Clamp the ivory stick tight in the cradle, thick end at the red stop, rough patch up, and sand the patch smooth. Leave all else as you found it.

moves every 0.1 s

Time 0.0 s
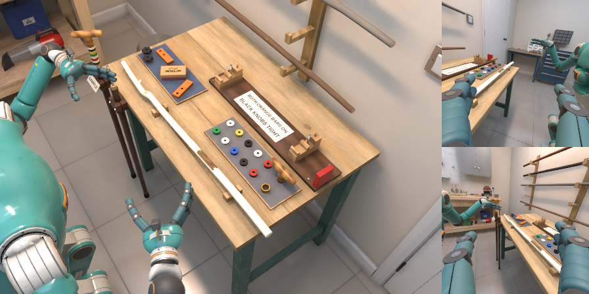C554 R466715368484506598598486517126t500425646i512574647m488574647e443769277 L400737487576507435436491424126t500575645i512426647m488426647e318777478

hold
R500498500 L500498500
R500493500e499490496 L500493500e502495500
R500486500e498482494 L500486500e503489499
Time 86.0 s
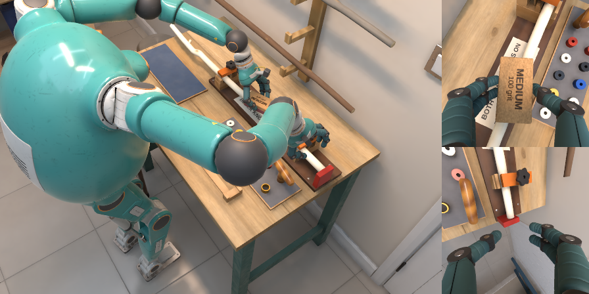C554 R567734419546587518576451542046t500468645i512531647m488531646e513647347 L537756489537590476444500417049t500533645i512467646m488467646e448686524

hold
L501506498
L514506481
L525506466
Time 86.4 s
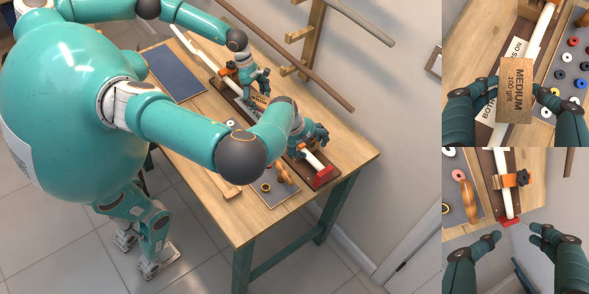C554 R566733419546587518576451542046t500468645i512531647m488531646e513647348 L539756487536590476445500417049t500533645i512467646m488467646e448686523

L526506463
L521505468
L510506484
L496506502
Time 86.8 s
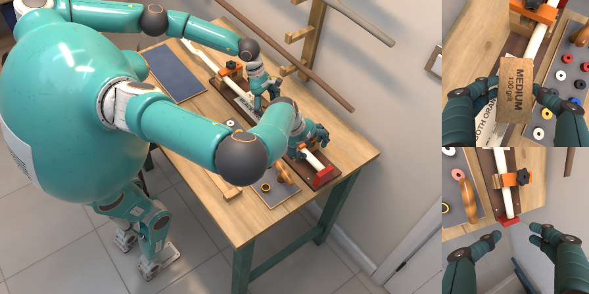C554 R567734419546587518576451542046t500468645i512531647m488531646e513647348 L546757477536590476445500417049t500533645i512467646m488467646e454687505

L484506520
L474506535
L471506538
L476506531
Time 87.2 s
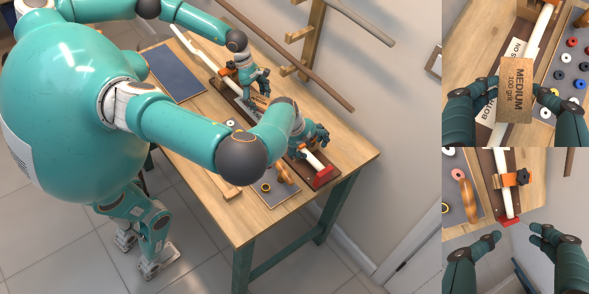C554 R567734419546587518576451542046t500468645i512531647m488531646e513647347 L537756489537590476444500417049t500533645i512467646m488467646e448686524

hold
L502506498
L514506481
L525506466
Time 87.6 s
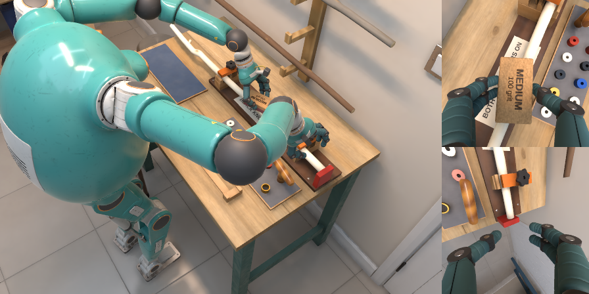C554 R566733419546587518576451542046t500468645i512531647m488531646e513647348 L539756487536590476445500417049t500533645i512467646m488467646e448686523

L527506463
L521506469
L509506484
L495506502
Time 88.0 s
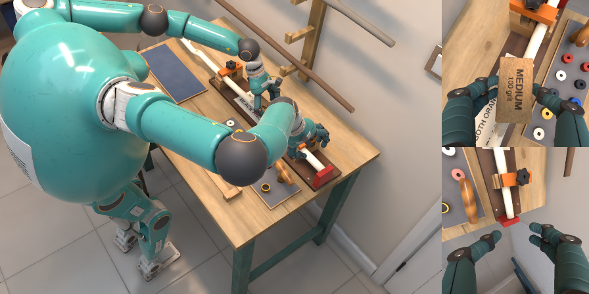C554 R567734419546587518576451542046t500468645i512531647m488531646e513647348 L546757478536590476444500417049t500533645i512467646m488467646e454687505

L484506519
L474506534
L471506538
L476506532
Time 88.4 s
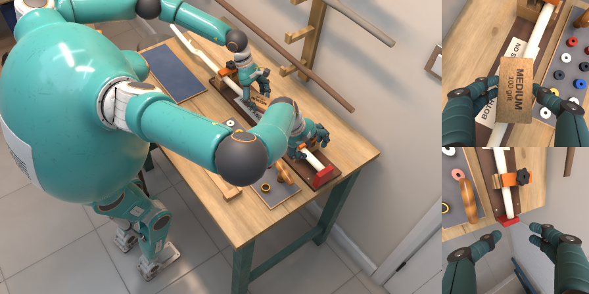C554 R567734419546587518576451542046t500468645i512531647m488531646e513647347 L537756489537590476444500417049t500533645i512467646m488467646e448686524

hold
L502507498
L514506481
L524506466
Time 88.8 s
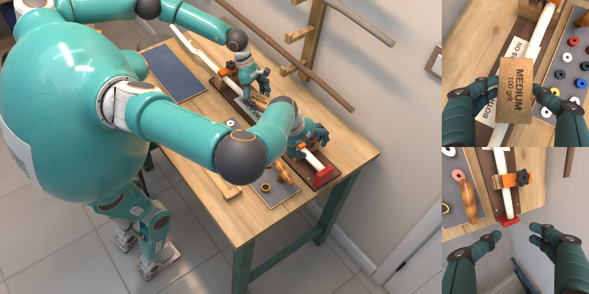C554 R566733419546587518576451542046t500468645i512531647m488531646e513647348 L539756487536590476445500417049t500533645i512467646m488467646e448686523

L526506463
L521506469
hold
L496505502
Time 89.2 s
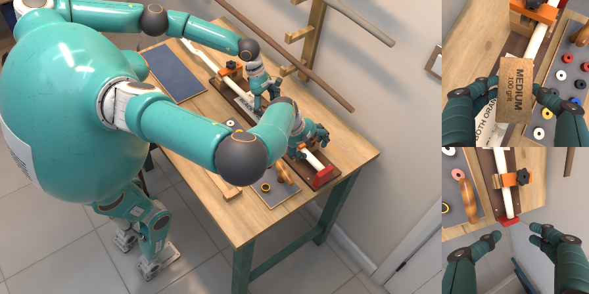C554 R567734419546587518576451542046t500468645i512531647m488531646e513647348 L546757478536590476445500417049t500533645i512467646m488467646e454687505

L484506519
L474506534
L471506538
L476506531
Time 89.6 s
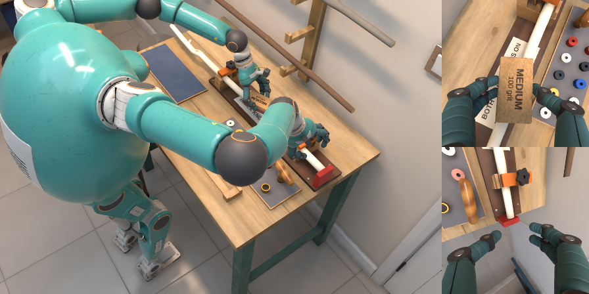C554 R567734419546587518576451542046t500468645i512531647m488531646e513647347 L537756490537590476444500417049t500533645i512467646m488467646e448686524

hold
L502507498
L514507481
L524506466
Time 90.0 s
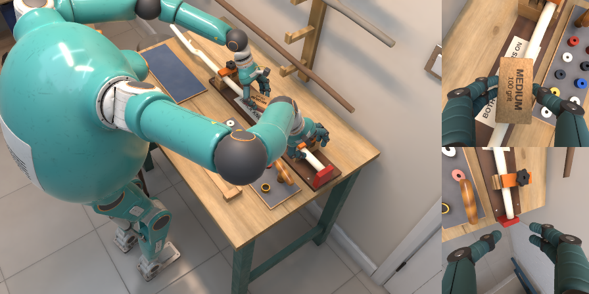C554 R566733419546587518576451542046t500468645i512531647m488531646e513647348 L539756487536590476445500417049t500533645i512467646m488467646e448686523

L527506462
L522506468
L509506484
L495506503
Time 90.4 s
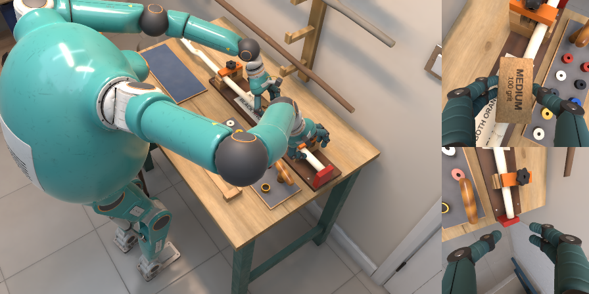C554 R567734419546587518576451542046t500468645i512531647m488531646e513647348 L546757477536590476444500417049t500533645i512467646m488467646e454687505

L484506520
L474506534
L471506538
L476506532
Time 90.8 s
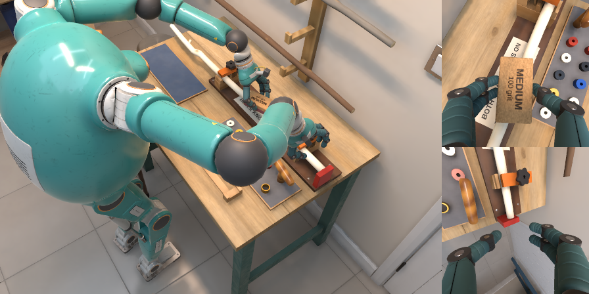C554 R567734419546587518576451542046t500468645i512531647m488531646e513647347 L537756490537590476444500417049t500533645i512467646m488467646e448686524

L488507516
L501507497
L510507485
L515507479
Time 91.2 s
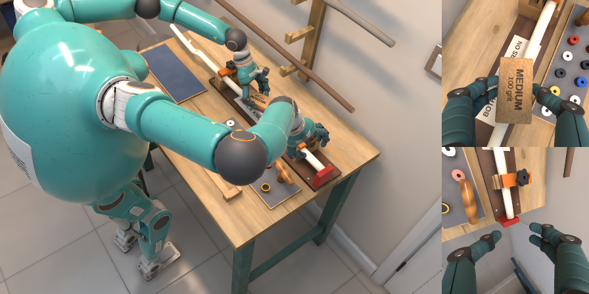C554 R566733419546587518576451542046t500468645i512531647m488531646e513647348 L538756488536590476445500417049t500533645i512467646m488467646e447686524

L512506481
L506506489
hold
hold
hold
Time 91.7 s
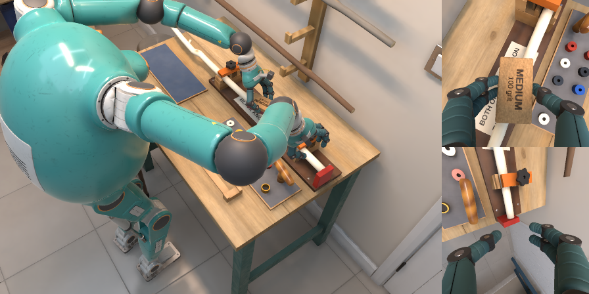C554 R567734419546587518576451542046t500468645i512531647m488531646e513647348 L541756485536590476445500417049t500533645i512467646m488467646e450686518

L500491499
L498482500
L489477507500497500500
L475479516500495501500
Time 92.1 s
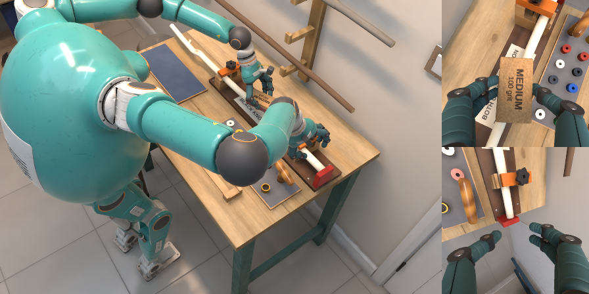C554 R567734419546587518576451542046t500468645i512531647m488531646e513647347 L539750486536590477446500416050t500533645i512467646m488467646e449682524

L463490527501492501500
L453502533501490502500
L449508535500489502500
L448509535500489501500
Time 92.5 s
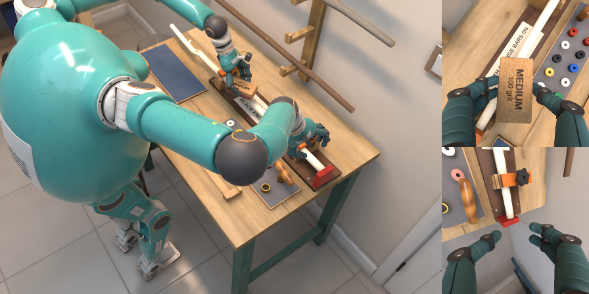C554 R567734419546587518576451542046t500468645i512531647m488531646e513647347 L520748500538591484459501409050t500533645i512467646m488467646e435675544

L448509534500489501500
L449509534500489502500
L450509534500489502500
L450509534500489501500
